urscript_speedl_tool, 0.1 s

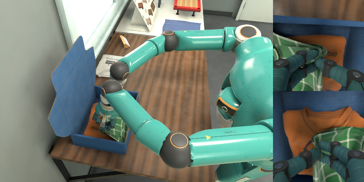R -112 726 596, -23 97 5, 96 23 -16, 0, tips 0 -5 141, 12 7 144, -12 6 144. L -133 724 496, -23 97 5, -95 -24 18, 0, tips 0 3 140, 12 -8 144, -12 -7 144. Base. Camera 825, 1 72 70, 100 -1 0

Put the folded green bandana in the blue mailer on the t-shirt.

speedl(in_tool([-0.001, -0.062, 0.064, 0.09, -0.01, 0.00]), a=5) # right
rq_move(255) # right
set_thumb([0.000, 0.000, 0.000]) # right
set_index([0.000, 0.000, 0.000]) # right
set_middle([0.000, 0.000, 0.000]) # right
speedl(in_tool([0.002, 0.059, 0.062, -0.11, 0.02, 0.01]), a=5) # left
rq_move(255) # left
set_thumb([0.000, 0.000, 0.000]) # left
set_index([0.000, 0.000, 0.000]) # left
set_middle([0.000, 0.000, 0.000]) # left
set_base([0.000, 0.000, 0.00])
